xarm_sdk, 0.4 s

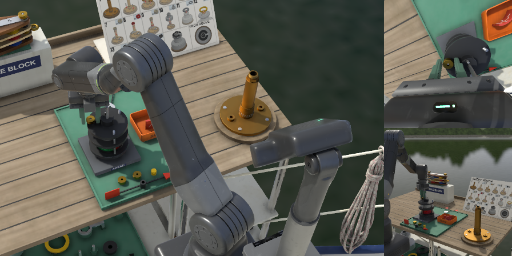R 595 133 162, 0 0 -100, -29 -96 0, 31. Base. Camera -601 515 1580, 56 -34 -76, -46 -89 6
arm.set_servo_cartesian([594.9, 132.7, 162.1, -179.9, -0.1, -17.1])
arm.set_gripper_position(238)
base.move(0.0, 0.0, 0.0)

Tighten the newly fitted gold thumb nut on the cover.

arm.set_servo_cartesian([594.8, 132.8, 161.8, -180.0, 0.0, 39.0])
base.move(0.1, 0.1, 0.0)
